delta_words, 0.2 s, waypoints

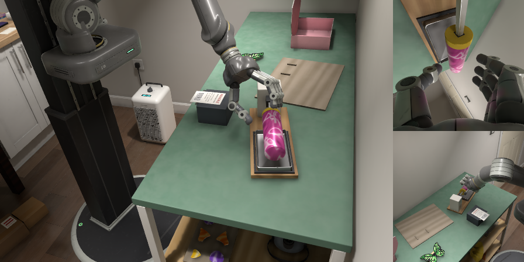R 133 601 872, 40 66 -64, 81 -57 -8, 76, tips 0 -51 176, 30 48 178, 0 48 178, -30 48 178. Base. Camera 750, -6 60 79, 99 10 0

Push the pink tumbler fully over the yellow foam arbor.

R left 9 up 29 away 15 tipaway 0 open 1t500500500i500500500m500500500r500500500 B500500500
